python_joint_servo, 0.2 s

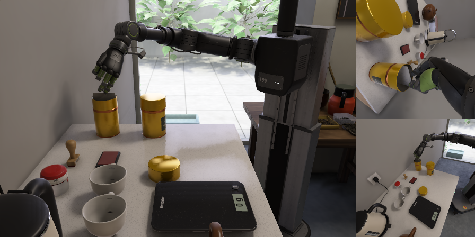R joints 106 53 84 58 -77 -57 -64, 661 -316 169, 41 -38 -83, 58 81 -8, 15, tips 16 35 114, 26 66 113, 7 65 114, -12 46 64, -26 44 58. Torso joints 780. Camera 1154 532 453, -65 -65 -39, -71 70 0
arm.servo_j([1.844, 0.926, 1.465, 1.011, -1.337, -0.993, -1.118])
arm.gripper.move(0.015)
arm.move_thumb(0.016, 0.035, 0.114)
arm.move_index(0.026, 0.066, 0.113)
arm.move_middle(0.007, 0.065, 0.114)
arm.move_ring(-0.012, 0.046, 0.064)
arm.move_little(-0.026, 0.044, 0.058)
torso.move(0.780)

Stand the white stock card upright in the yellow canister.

arm.servo_j([1.839, 0.912, 1.472, 0.948, -1.311, -1.006, -1.173])
arm.move_index(0.026, 0.065, 0.113)
arm.move_ring(-0.012, 0.046, 0.063)
